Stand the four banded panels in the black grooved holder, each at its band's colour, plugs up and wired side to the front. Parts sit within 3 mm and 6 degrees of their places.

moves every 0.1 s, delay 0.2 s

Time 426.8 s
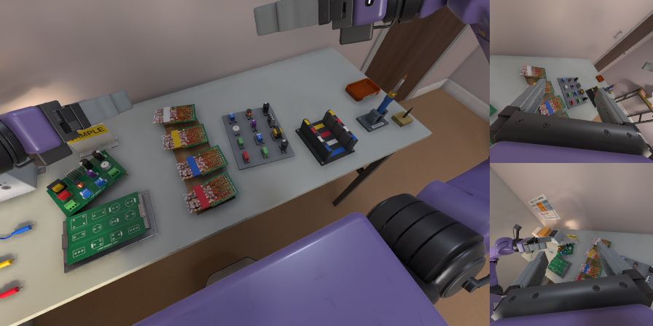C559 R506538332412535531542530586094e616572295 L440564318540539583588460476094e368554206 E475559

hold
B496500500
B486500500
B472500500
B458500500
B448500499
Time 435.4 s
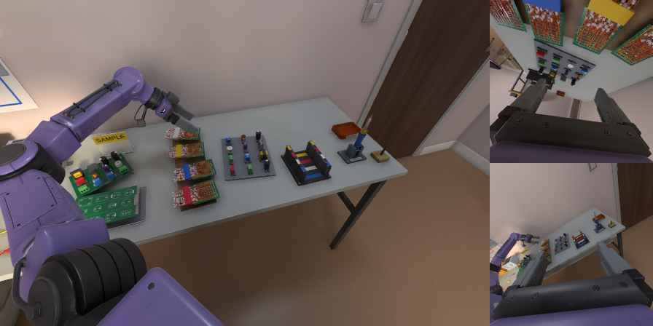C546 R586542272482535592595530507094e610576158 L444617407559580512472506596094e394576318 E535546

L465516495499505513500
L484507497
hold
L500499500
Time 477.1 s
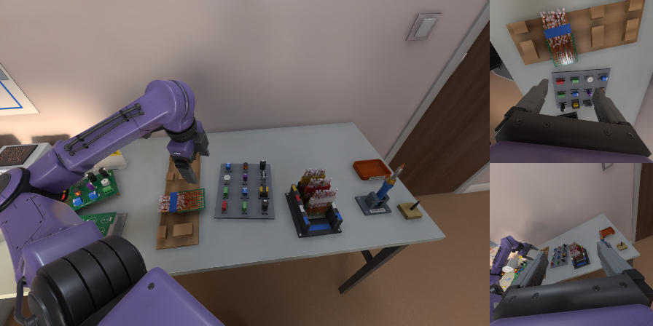C546 R586542272482535592595530507094e610576158 L461611351512599509518489598085e389595306 E535546

L447535491494481487500e497543433
L450535490495482487500e499532433
L456535489496484489500e501523438
L467531491498488491500e501513450
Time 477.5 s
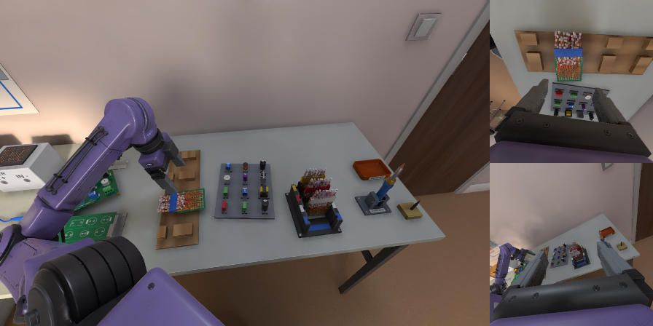C546 R586542272482535592595530507094e610576158 L445621349526596505496496600085e387611285 E535546

L482527494499493495500e500505467
L493520497e498499481
L499513499e497495491
L500507500500499500500e498495496
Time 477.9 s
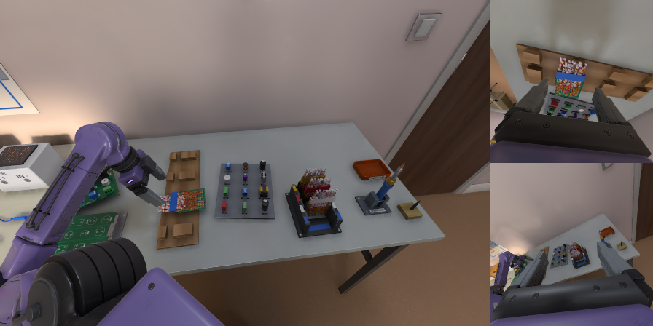C546 R586542272482535592595530507094e610576158 L435631347535593507483500599085e387614272 E535546

hold
L500501500
hold
hold
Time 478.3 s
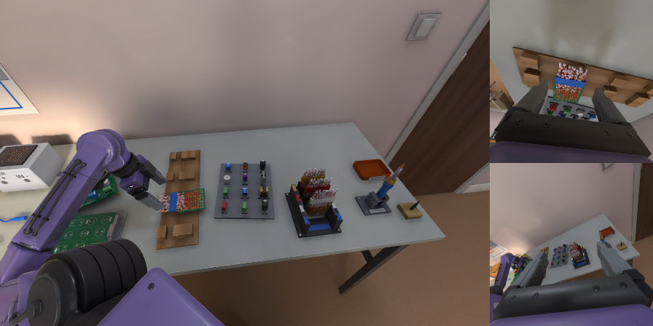C546 R586542272482535592595530507094e610576158 L435634347535593507482500598085e387613270 E535546

L503509501e500499499
L506517501e499498497
L508524502e497496496
L509525502e496494497
L509523502e495491498
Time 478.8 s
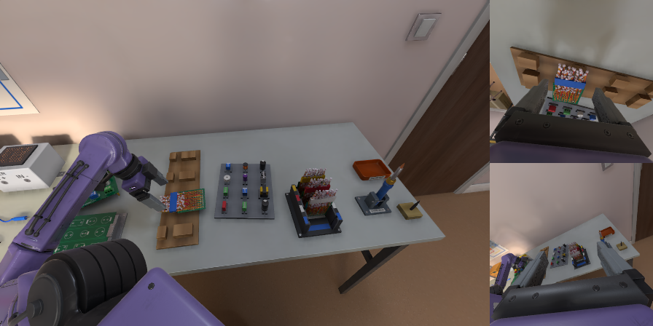C546 R586542272482535592595530507094e610576158 L436637347535593507482500598085e386613270 E535546

L508520501e495490499
L506516501e495490499
L504512500e496492500
Le497494500
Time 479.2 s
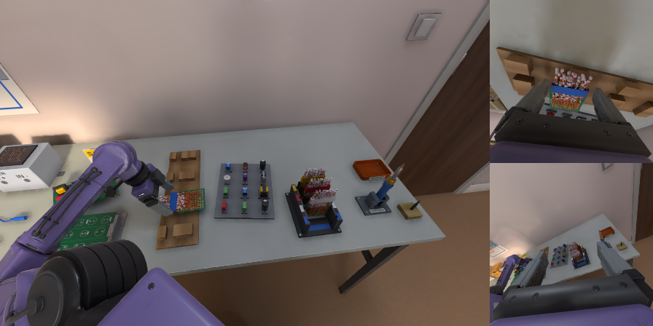C546 R586542272482535592595530507094e610576158 L439645348535593507482500598085e385609269 E535546

L501503500
hold
hold
hold
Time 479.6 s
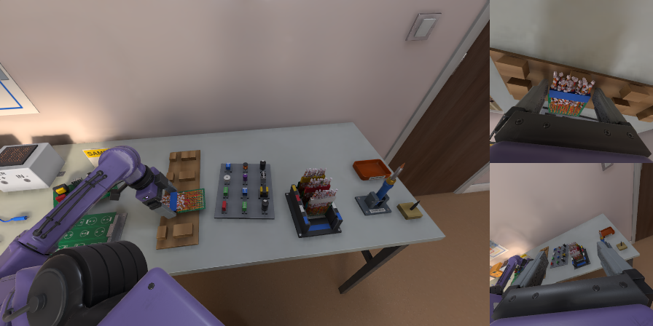C546 R586542272482535592595530507094e610576158 L439647348535593507482500598085e384608269 E535546

L500500500500500500494
hold
L500500500500500500494
hold
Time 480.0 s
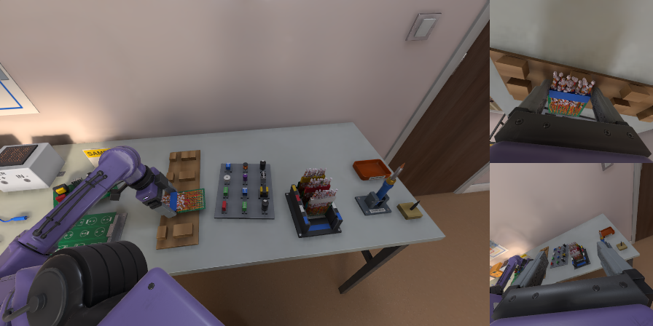C546 R586542272482535592595530507094e610576158 L439647348535593507482500598079e384608269 E535546

L500499500500500500494
hold
L500494500500500500494
L500484500
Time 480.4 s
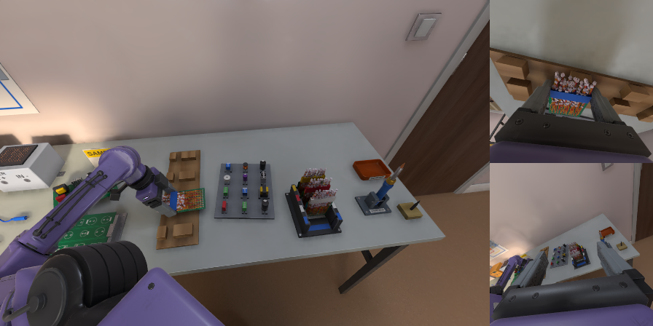C546 R586542272482535592595530507094e610576158 L439647348535593507482500598073e384608269 E535546

L504470501500502501500
L510457502500504504500e491478524
L521449504500508507500e491470540
L532446505501513511500
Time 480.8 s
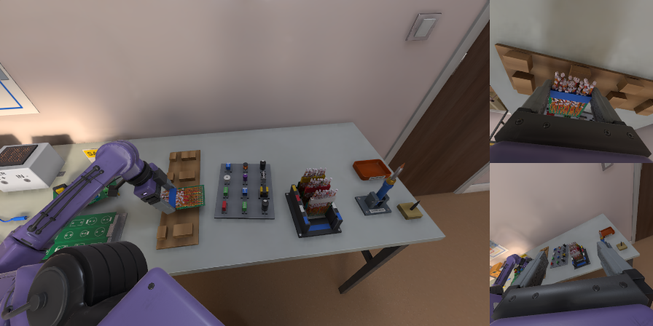C546 R586542272482535592595530507094e610576158 L440639348534594506483499599073e382604272 E535546

L541448505501517513500
L546452503502519514500
L548456500504520514500
L549460498505520514500
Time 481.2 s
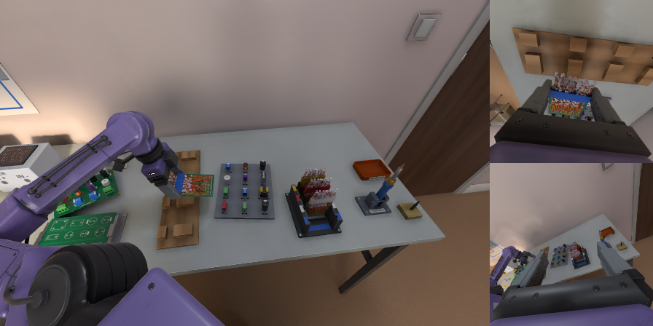C546 R586542272482535592595530507094e610576158 L452622349522598503500497600073e381590292 E535546

L549465496506520514500
L549470494507520513500
L549474492508520512500
L548477491509520512500
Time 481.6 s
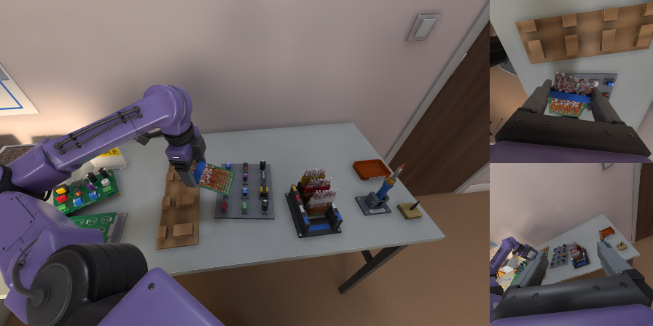C546 R586542272482535592595530507094e610576158 L468610348506600506524493597073e390577313 E535546

L548480489510520512500
L548482488511519511500
L548484487512519511500
L547486487513519511500
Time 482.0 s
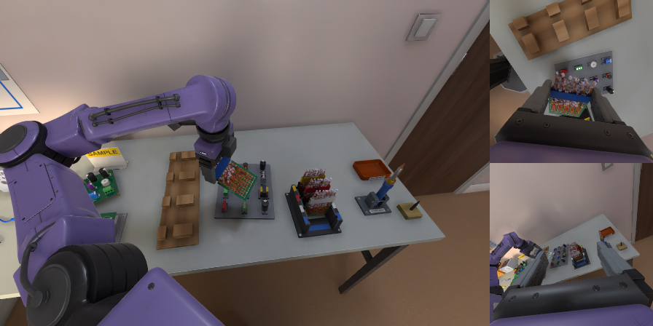C546 R586542272482535592595530507094e610576158 L484603345495598517546487588073e405565327 E535546

L546488487514519511500
L546490487514518511500
L546492486514517511500e561472512
L546494487515517511500e562476508
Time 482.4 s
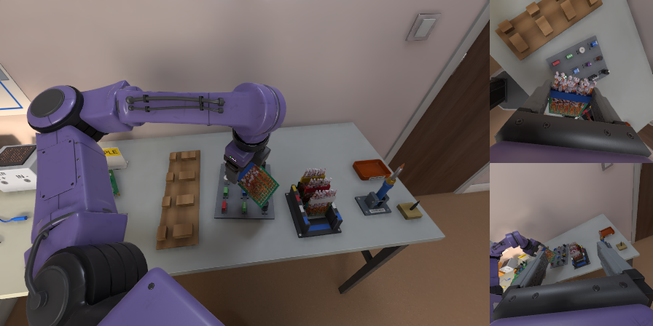C546 R586542272482535592595530507094e610576158 L499599341487593534565482574073e423553334 E535546

L545495487515517511500e562479504
L544497487516516511500e562481499
L543499487516515511500
L543501488517515511500
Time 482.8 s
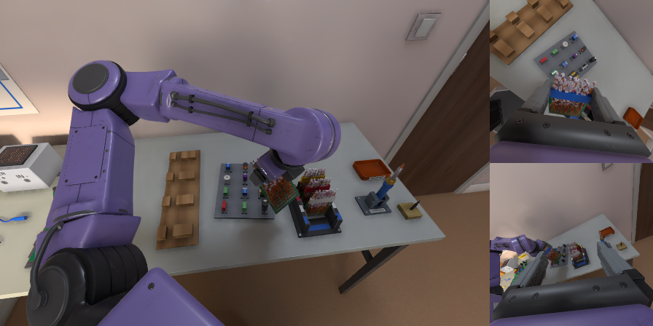C546 R586542272482535592595530507094e610576158 L514597337483584552580481557073e444545336 E535546

L543502489517515511500
L543504490517515512500
L542506491517514512500
L542508492518513513500e557494475
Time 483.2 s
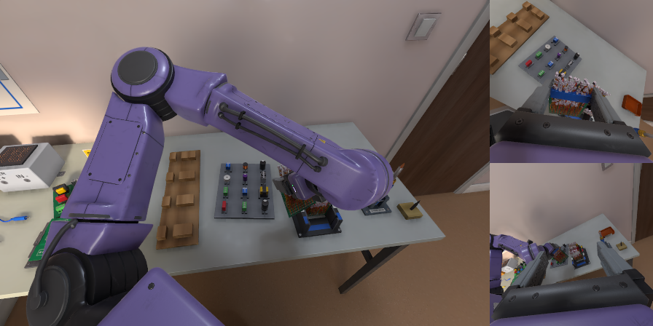C546 R586542272482535592595530507094e610576158 L528597333483570569591483539073e464540332 E535546

L541510493518512513500e555498473
L540512495518512513500e553499469
L537513496517511512500e547503470
L532514497515510511500
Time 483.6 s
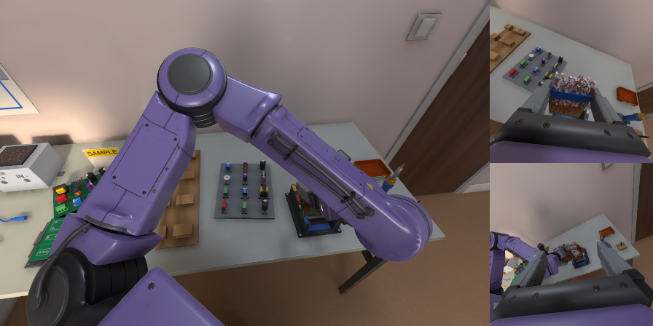C546 R586542272482535592595530507094e610576158 L542600330485552584597491523073e483539323 E535546

L525514498511507508500
L516515500507505505500
L508514501504503503500
L503511501
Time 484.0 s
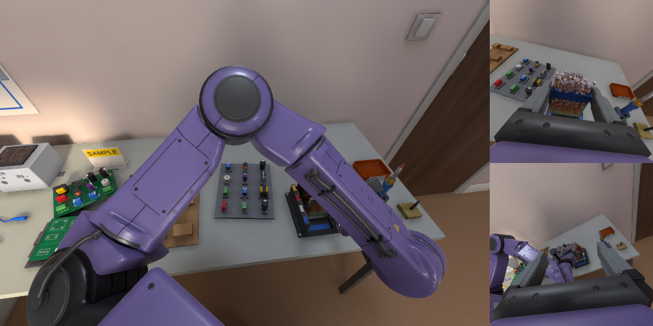C546 R586542272482535592595530507094e609576158 L551605329488537592599499513073e495542315 E535546

hold
L500503500
hold
hold
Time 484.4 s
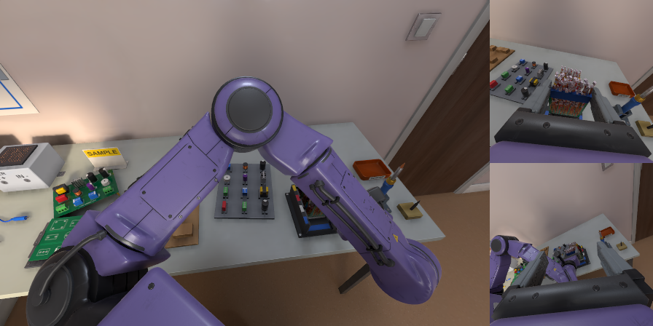C546 R586542272482535592595530507094e610576158 L552608330489536593599500512073e497544315 E535546

hold
L499503500500499499500
L499507500
L499511500
L500514500500500499500
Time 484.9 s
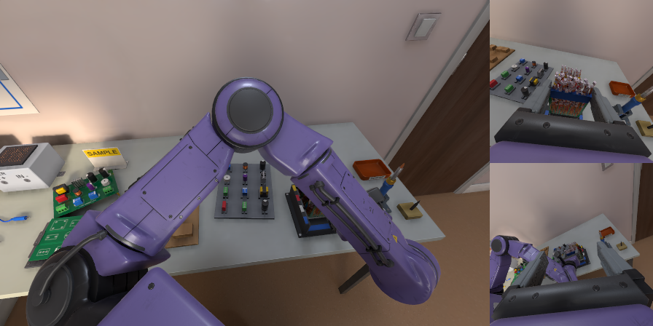C546 R586542272482535592595530507094e610576158 L552609330489536593599499512073e497544315 E535546

L500516500
L500519500e506513502
L500521500e506514502
L499523500e507516502
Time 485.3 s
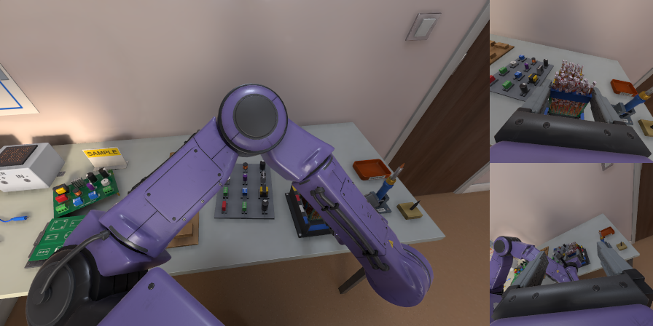C546 R586542272482535592595530507094e610576158 L552614330489536593599499513073e499547315 E535546

L500522500e506514501
L500520500e506514501
L500517499e504511501
L499512500e503509501
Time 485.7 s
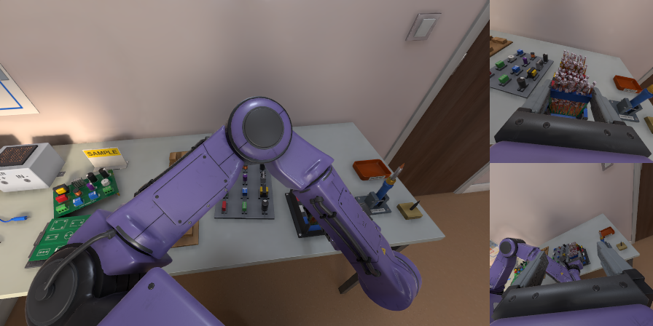C546 R586542272482535592595530507094e610576158 L552621330489536593599499513073e501552315 E535546

L499508500
hold
hold
hold
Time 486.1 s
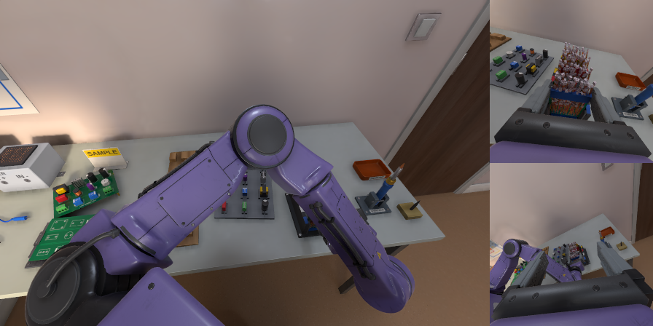C546 R586542272482535592595530507094e610576158 L552624330489536593599498512073e502554315 E535546

L500500500500500500521
hold
hold
hold
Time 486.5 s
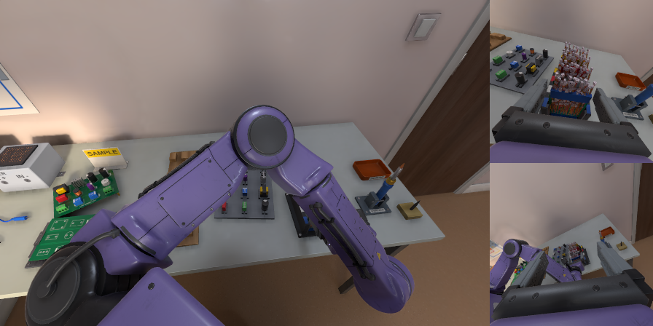C546 R586542272482535592595530507094e610576158 L552625330489536593599498513094e502554315 E535546

L500498495
L501495488
L500489480499501500500
L496482475496501499500
L486474479492503498500e483475505
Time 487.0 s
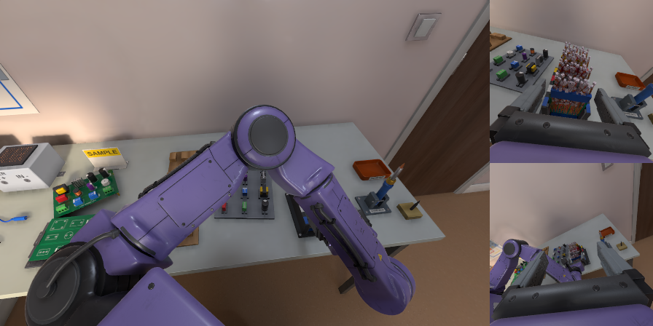C546 R586542272482535592595530507094e610576158 L552624327489536593599498512094e503552313 E535546

L474468488488504497500e462472523
L466464497485505497500e447473534
L463463500484504497500e441476534
L466465497486502498500e447478524
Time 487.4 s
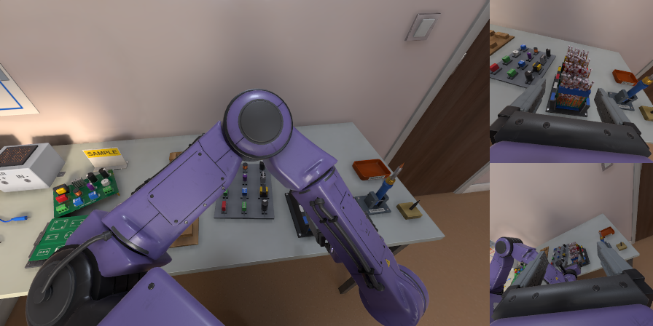C546 R586542272482535592595531507094e609576158 L547615321493544589600497509094e493544318 E535546

L471469490488499500500e461479511
L479474486491496501500e476479499
L486480484494494502500e490480491
L491487487496494502500
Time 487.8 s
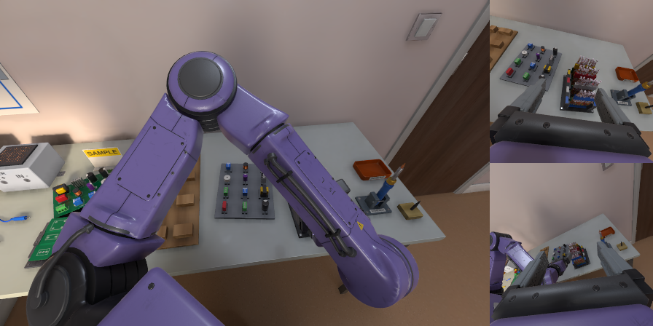C546 R586542272482535592595530507094e610576158 L537604319497558581600496507094e479537324 E535546

L495493492
hold
L499499499
hold
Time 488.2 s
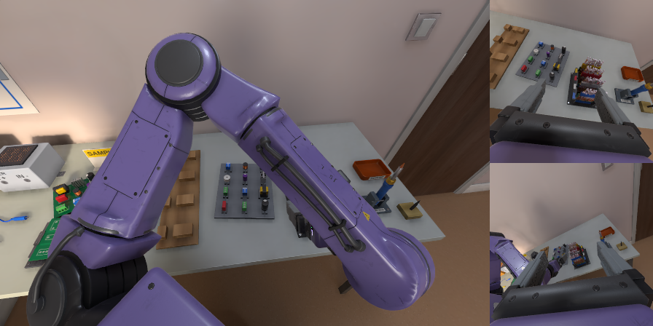C546 R586542272482535592595530507094e610576158 L533600316491562578599499512094e478533321 E535546

hold
hold
hold
hold
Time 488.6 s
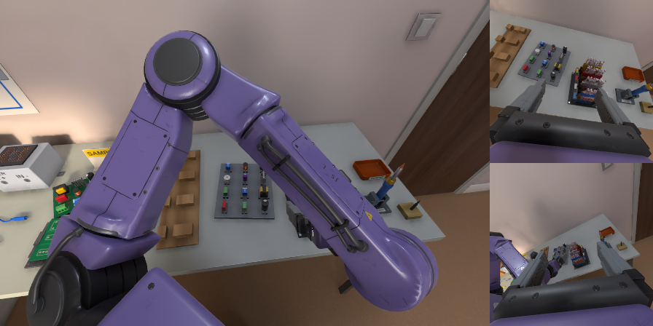C546 R586542272482535592595530507094e610576158 L533600315491562578599499513094e478532321 E535546

hold
hold
hold
hold
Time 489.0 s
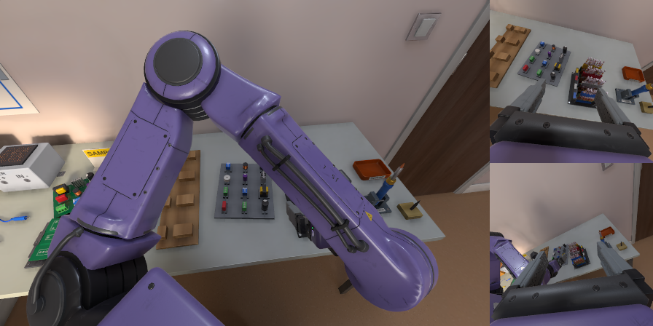C546 R586542272482535592595530507094e610576158 L533600315491562578599499513094e479532321 E535546

done
